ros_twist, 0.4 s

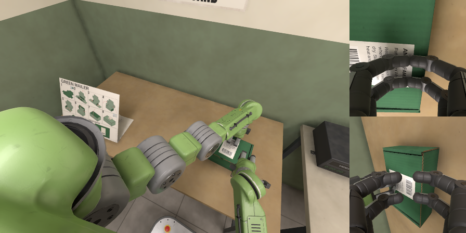R 489 -80 154, 68 -1 -73, -73 1 -68, 14, tips 18 -15 130, 18 15 131, -18 15 131, -18 -15 131. L 640 -12 80, 0 0 -100, 100 1 0, 0, tips 19 8 129, 18 -4 129, -18 -6 129, -18 5 129. Base. Camera 99 38 814, 55 33 -77, 51 -86 0

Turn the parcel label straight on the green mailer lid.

right_twist: {linear: {x: -0.007, y: -0.066, z: 0.028}, angular: {x: -0.01, y: 0.38, z: 0.02}}
right_gripper: {position: 0.014}
right_thumb: {thumb_x: 0.000, thumb_y: 0.000, thumb_z: 0.000}
right_index: {index_x: 0.000, index_y: 0.000, index_z: 0.000}
right_middle: {middle_x: 0.000, middle_y: 0.000, middle_z: 0.000}
right_ring: {ring_x: 0.000, ring_y: 0.000, ring_z: 0.000}
left_twist: {linear: {x: 0.001, y: 0.000, z: -0.001}, angular: {x: 0.00, y: 0.00, z: 0.00}}
left_gripper: {position: 0.000}
left_thumb: {thumb_x: 0.000, thumb_y: -0.040, thumb_z: -0.028}
left_index: {index_x: 0.000, index_y: 0.053, index_z: -0.046}
left_middle: {middle_x: 0.000, middle_y: 0.053, middle_z: -0.045}
left_ring: {ring_x: 0.000, ring_y: -0.053, ring_z: -0.046}
cmd_vel: {linear: {x: 0.000, y: 0.000}, angular: {z: 0.000}}
